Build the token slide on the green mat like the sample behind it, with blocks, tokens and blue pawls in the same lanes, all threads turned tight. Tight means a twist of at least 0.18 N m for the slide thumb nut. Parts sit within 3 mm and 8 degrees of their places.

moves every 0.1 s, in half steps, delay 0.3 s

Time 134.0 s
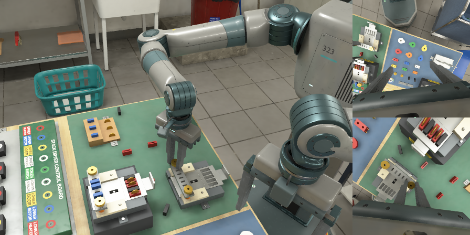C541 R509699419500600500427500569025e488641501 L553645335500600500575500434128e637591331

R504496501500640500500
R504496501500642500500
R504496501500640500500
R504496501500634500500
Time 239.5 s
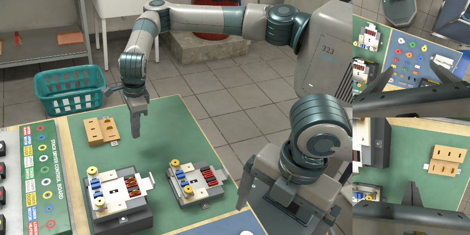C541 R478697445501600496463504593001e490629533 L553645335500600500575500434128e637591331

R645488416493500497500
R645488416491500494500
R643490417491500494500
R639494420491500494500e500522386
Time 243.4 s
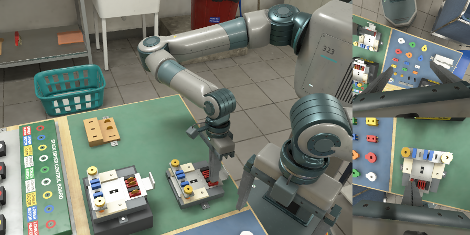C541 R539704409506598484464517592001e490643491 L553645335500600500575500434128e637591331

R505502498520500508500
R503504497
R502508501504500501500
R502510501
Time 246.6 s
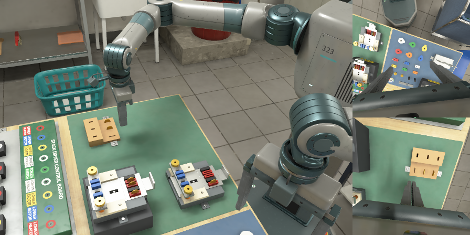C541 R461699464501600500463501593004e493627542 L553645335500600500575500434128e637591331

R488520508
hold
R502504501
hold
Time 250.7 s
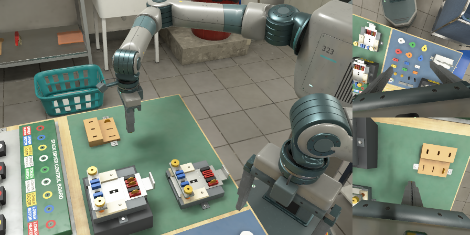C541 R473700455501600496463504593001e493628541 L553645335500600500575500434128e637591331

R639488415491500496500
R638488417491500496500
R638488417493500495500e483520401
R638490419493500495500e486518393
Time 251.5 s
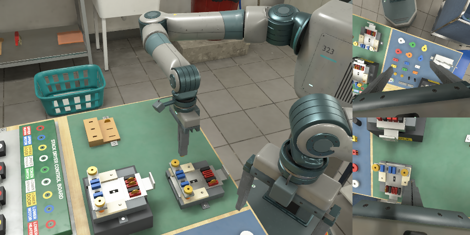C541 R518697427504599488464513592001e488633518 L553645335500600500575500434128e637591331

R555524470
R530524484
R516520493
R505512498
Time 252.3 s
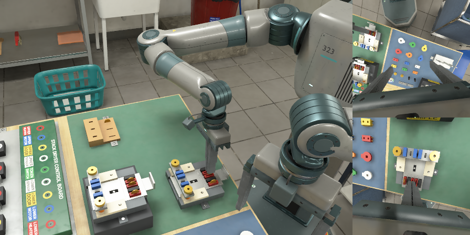C541 R537702416506599484464517592001e488641498 L553645335500600500575500434128e637591331

hold
R502502501
R501506503
R501508503
R501506503
R501504503
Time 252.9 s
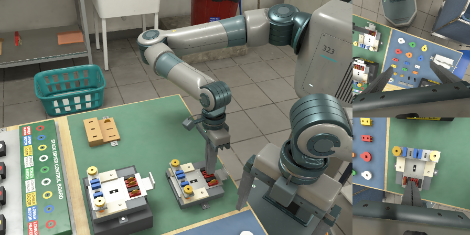C541 R537703416506598484464517592001e488641499 L553645335500600500575500434128e637591331

R500502504502498501500
R501502503509498504500
R501502503519500507500
R503500497524500510500e504486424
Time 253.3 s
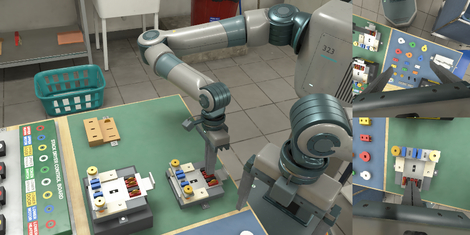C541 R537704416506598484464518592001e489642499 L553645335500600500575500434128e637591331

R503498497526500510500
R505502498520500508500
R504504500
R504508500
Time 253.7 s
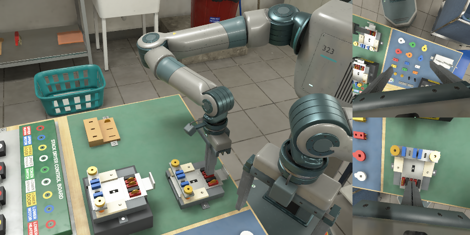C541 R536705416503600493463507593001e489641493 L553645335500600500575500434128e637591331

R502508501
R503506499
hold
R503500499
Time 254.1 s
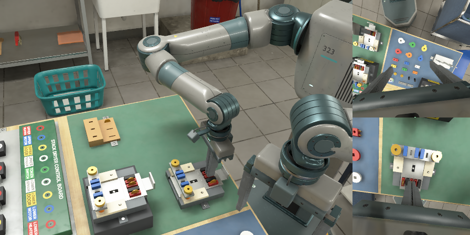C541 R537706416500600500463500593001e490640486 L553645335500600500575500434128e637591331

hold
hold
R502500501500500500510
R502500501500500500506
R502484501
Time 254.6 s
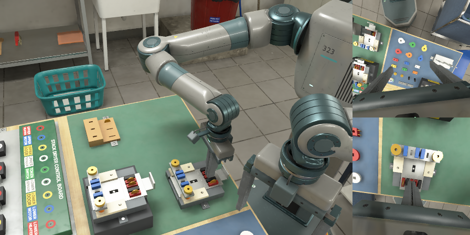C541 R537706416500600500463500593001e490640486 L553645335500600500575500434128e637591331

R501458503
R483436515
R450430538
R414446565
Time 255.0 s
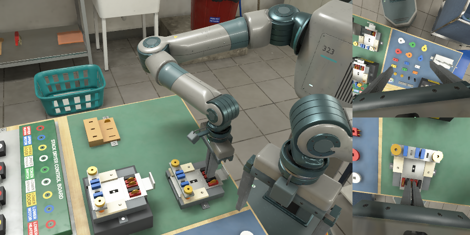C541 R537706415500600501463500593004e490640486 L553645335500600500575500434128e637591331

R386470586
R372494595
R368506600e504480648
R367510598e510476642
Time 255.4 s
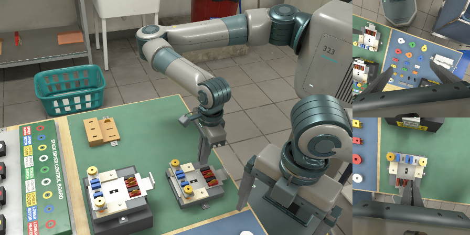C541 R530696420500600500463500593004e488634493 L553645335500600500575500434128e637591331

R366510600
R367508598
R368510598
R368508598499500502500
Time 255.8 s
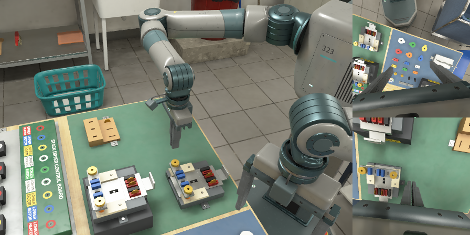C541 R505697438501600500463500593004e487630518 L553645335500600500575500434128e637591331

R368510600
R368508598
R368508598
R375510592
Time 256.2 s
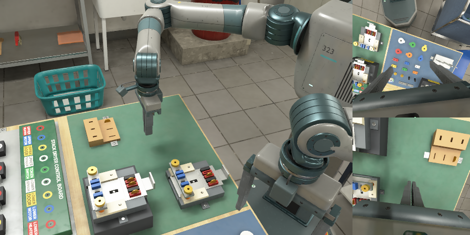C541 R483699454501600500463500593004e491628537 L553645335500600500575500434128e637591331

R386512586
R406514570
R429516554
R454516534
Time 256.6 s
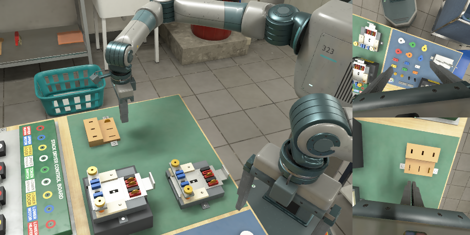C541 R461701470501600500463501593004e495626547 L553645335500600500575500434128e637591331

R476512518
R490508509
hold
hold
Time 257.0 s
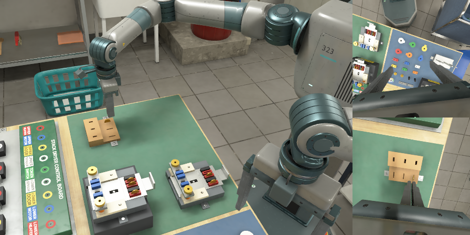C541 R448704479501600500463501593004e496626550 L553645335500600500575500434128e637591331

hold
R493510497500500500506e494500487
R483524495
R483534495
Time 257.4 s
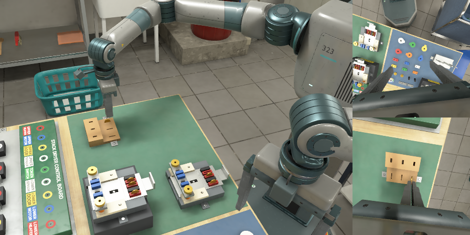C541 R447705480500600500463500593004e496627550 L553645335500600500575500434128e637591331

R491534496
R500524500
hold
R504502501
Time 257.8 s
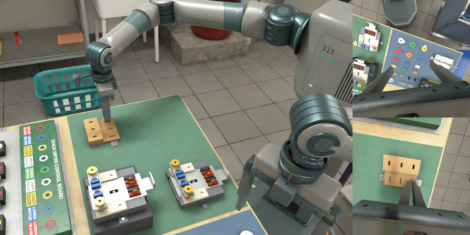C541 R445709479501600500463500593010e495627547 L553645335500600500575500434128e637591331

hold
hold
hold
R503496499499500502490
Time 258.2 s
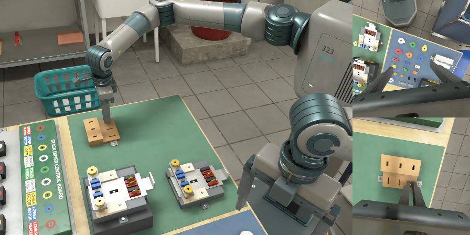C541 R445711479500600500463500593010e495628547 L553645335500600500575500434128e637591331

hold
hold
hold
R504484501
R504460500
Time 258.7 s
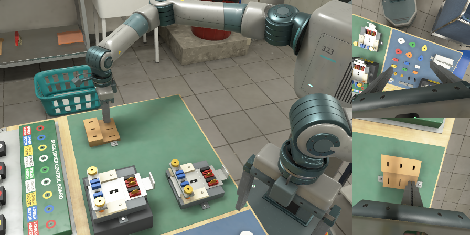C541 R445711479500600500463500593001e495628547 L553645335500600500575500434128e637591331

R526442484
R563444460498500499500
R599458436496500499500
R624474420495500496500
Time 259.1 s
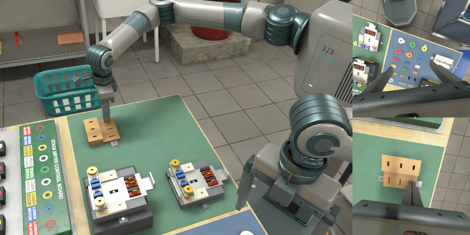C541 R445710479500600500463500593001e495628547 L553645335500600500575500434128e637591331

R633486413493500495500
R639492411493500495500e489504474
R639492409493500497500
R640492407493500497500
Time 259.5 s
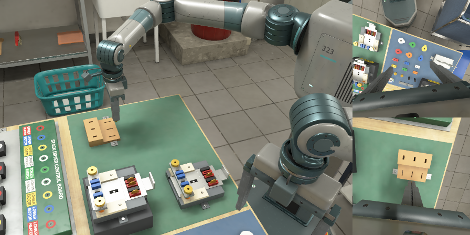C541 R457702470500600498463502593001e495626548 L553645335500600500575500434128e637591331

R641492410493500495500
R641494410491500494500
R639494409491500494500
R639494409491500494500e477518411
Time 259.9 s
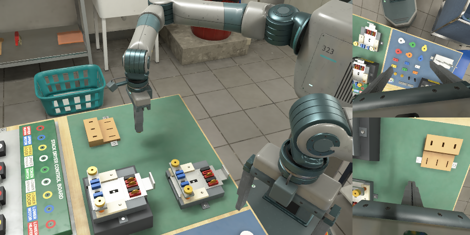C541 R480701456501600494463506593001e494627543 L553645335500600500575500434128e637591331

R639492409493500495500
R636490412493500497500
R630494416493498497500
R619496422493498497500
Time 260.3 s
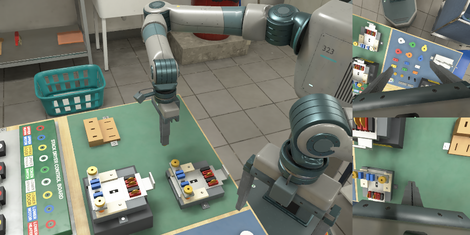C541 R503700440504599490463511592001e490631532 L553645335500600500575500434128e637591331

R600504437
R577510451497500497500
R554514468
R531514482
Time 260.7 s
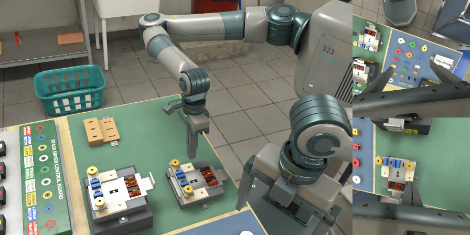C541 R524699426505599486463515592001e487635513 L553645335500600500575500434128e637591331

R516510491498500499500
R507506498
hold
R502500501
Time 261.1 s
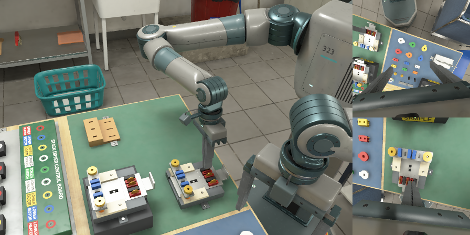C541 R535702419506599485463516592001e488639503 L553645335500600500575500433128e637591331

hold
hold
hold
hold
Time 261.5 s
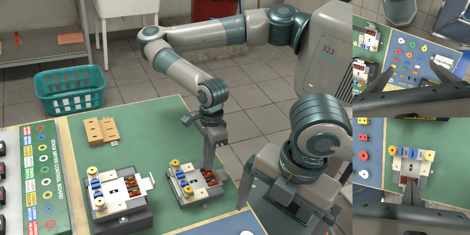C541 R535703419506599484463517591001e488640502 L553645335500600500575500434128e637591331

R502500501
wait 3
R503498503
R503502503
R503506503
R503508503
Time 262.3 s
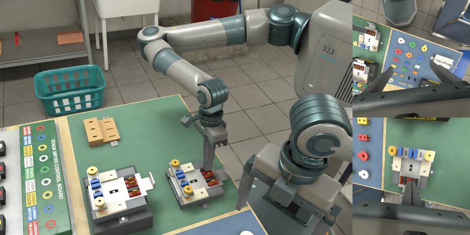C541 R535703419506599484463517591001e488640502 L553645335500600500575500434128e637591331

R501506503
R501502503
R501500503
R501500503507500503500e501494477
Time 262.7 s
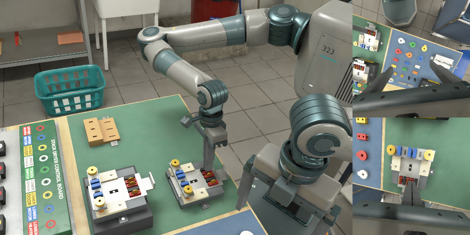C541 R535704420507599484463517592001e488640503 L553645335500600500575500434128e637591331

R502498501517500507500e499486448
R503498497524500510500
R504500495526500510500
R503502497520500510500
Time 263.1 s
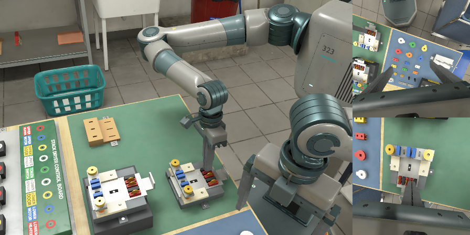C541 R535705420506599486463515592001e488640503 L553645335500600500575500434128e637591331

R504504500
R504506501
R501508503
R501508503
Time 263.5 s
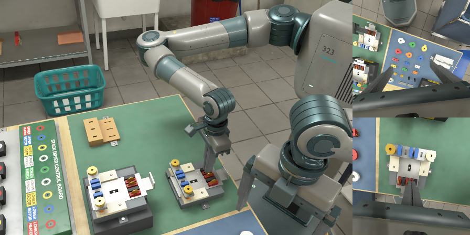C541 R535705419500600499463501593001e488638491 L553645335500600500575500434128e637591331

R502504501
hold
hold
hold
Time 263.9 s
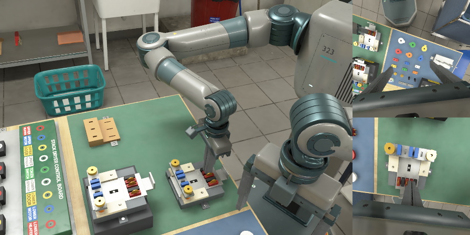C541 R535706419500600500463500593001e489639490 L553645335500600500575500434128e637591331

R504500501500500500510
R504500501500500500506
R504488501
R502468501
R502450501
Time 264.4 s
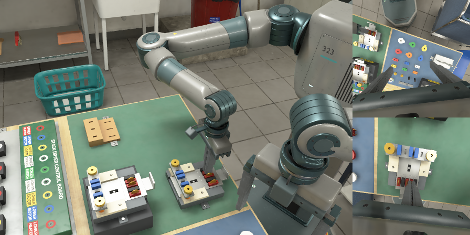C541 R535706419500600500463500593005e489639490 L553645335500600500575500434128e637591331

R502442501
R502450501
hold
R502486501
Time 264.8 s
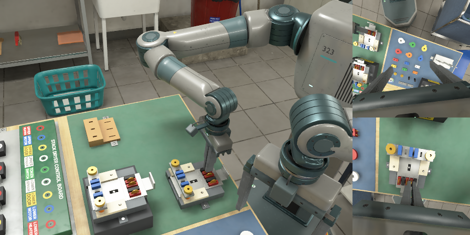C541 R535703419500600500463500593004e488637490 L553645335500600500575500434128e637591331

hold
hold
hold
R504478501500500500540
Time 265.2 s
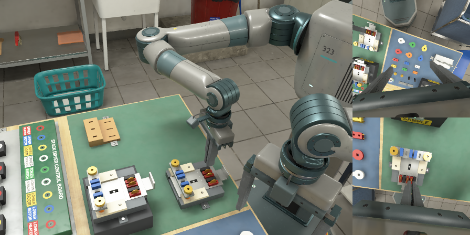C541 R535697419500600500463500593004e488634489 L553645335500600500575500434128e637591331

R504454501500500500540
R508426507500500500540
R513408516500500500540
R520398525500500500540
R522396530500500500540e497436501
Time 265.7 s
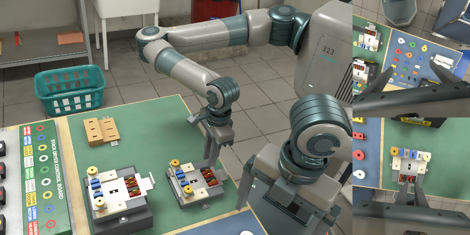C541 R535695419500600500463500593021e488633489 L553645335500600500575500434128e637591331

R521408528500500500540 Le497502501
R517428522501500498514
R512458513
R506478507
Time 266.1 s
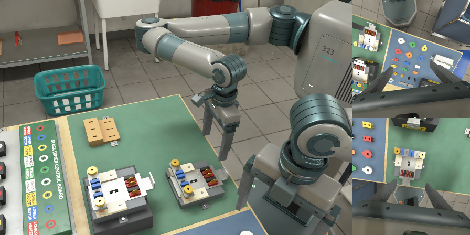C541 R538678423500600499463500593114e487624489 L553645335500600500575500434128e637591331

R503492503502500501500
hold
R504498501
hold
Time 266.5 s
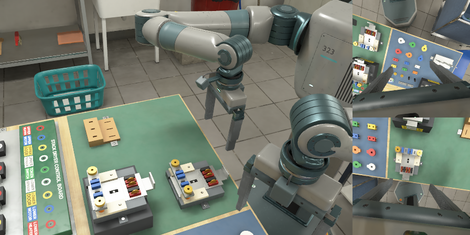C541 R540669425500600500463501593128e487618490 L553645335500600500575500434128e637591331

hold
hold
hold
hold
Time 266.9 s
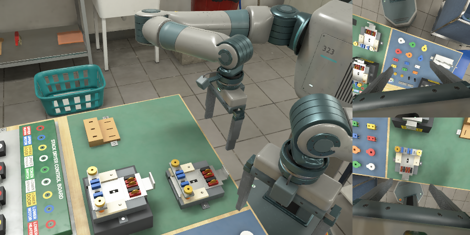C541 R540669426500600500463500593128e487618489 L553645335500600500575500434128e637591331

hold
hold
hold
hold
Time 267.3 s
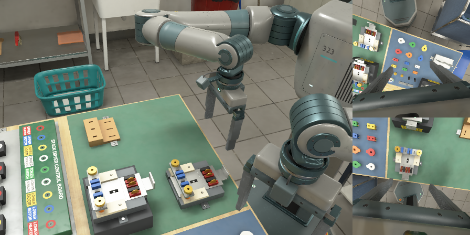C541 R540669426500600500463500593128e487618489 L553645335500600500575500434128e637591331

hold
hold
hold
hold
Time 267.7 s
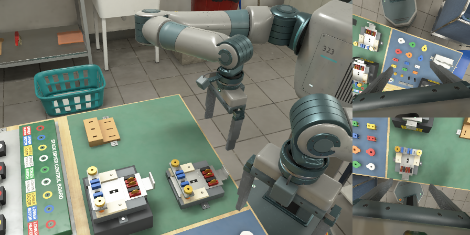C541 R540669426500600500463500593128e487618489 L553645335500600500575500434128e637591331

done
